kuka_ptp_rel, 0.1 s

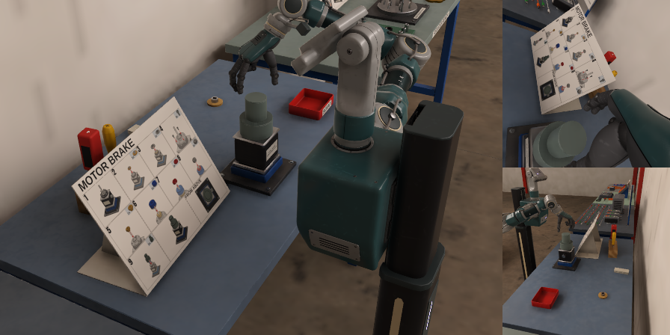R joints 127 86 -102 107 118 -80 -27, 429 -317 1040, 1 1 -100, 61 79 1, 87, tips 15 -5 124, 23 95 126, 6 99 125, -10 40 66, -21 39 60. Torso joints 581. Base. Camera -279 973 1803, 40 -71 -57, -88 -48 -2

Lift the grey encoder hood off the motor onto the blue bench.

PTP_REL {A1 -0.98, A2 0.51, A3 -0.33, A4 0.55, A5 -0.46, A6 1.10, A7 -0.50}
GRIP(76.6)
SET_thumb({thumb_x 0.1, thumb_y 1.1, thumb_z 0.0})
